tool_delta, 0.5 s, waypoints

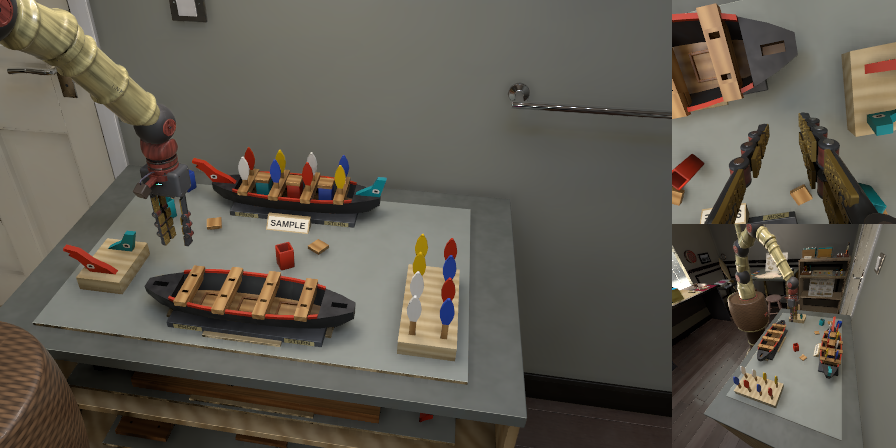R -370 831 1097, 0 100 -2, -95 1 32, 38. Base. Camera 966, -1 59 81, 100 1 0

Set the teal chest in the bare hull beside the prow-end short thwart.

R350627503499499527500 B500500500
